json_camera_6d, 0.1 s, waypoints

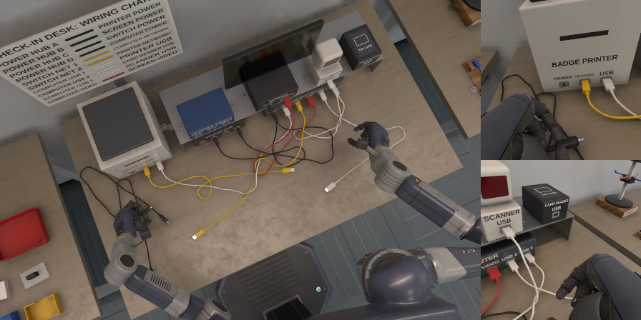R 351 -78 1143, -40 -8 91, 53 -83 16, 13, tips 15 27 124, 15 67 125, 7 43 74, -10 40 66, -21 39 59. L -304 166 1183, 36 -12 93, 64 75 -15, 1, tips 17 -36 106, 19 -58 109, 6 -45 62, -10 -43 56, -22 -42 51. Base. Camera 1996, 0 -19 -98
{"right": {"position": [0.351, -0.078, 1.143], "rotation": [-0.745, -0.552, -0.373, 0.534, -0.830, 0.162], "gripper": 0.013, "thumb": [0.015, 0.027, 0.124], "index": [0.015, 0.067, 0.125], "middle": [0.007, 0.043, 0.074], "ring": [-0.010, 0.040, 0.066], "little": [-0.021, 0.039, 0.059]}, "left": {"position": [-0.304, 0.166, 1.183], "rotation": [0.679, -0.647, -0.347, 0.641, 0.753, -0.148], "gripper": 0.001, "thumb": [0.017, -0.036, 0.106], "index": [0.019, -0.058, 0.109], "middle": [0.006, -0.045, 0.062], "ring": [-0.010, -0.043, 0.056], "little": [-0.022, -0.042, 0.051]}, "base": [0.000, 0.000, 0.000]}

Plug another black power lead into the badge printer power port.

{"right": {"position": [0.351, -0.078, 1.143], "rotation": [-0.743, -0.557, -0.371, 0.540, -0.826, 0.160], "gripper": 0.013, "thumb": [0.014, 0.027, 0.124], "index": [0.015, 0.067, 0.125], "middle": [0.007, 0.044, 0.074], "ring": [-0.010, 0.040, 0.066], "little": [-0.021, 0.039, 0.060]}, "left": {"position": [-0.307, 0.155, 1.187], "rotation": [0.481, -0.819, -0.313, 0.840, 0.533, -0.105], "gripper": 0.000, "thumb": [0.021, -0.061, 0.088], "index": [0.025, -0.032, 0.087], "middle": [0.006, -0.044, 0.063], "ring": [-0.010, -0.042, 0.056], "little": [-0.022, -0.042, 0.051]}, "base": [0.000, 0.000, 0.001]}
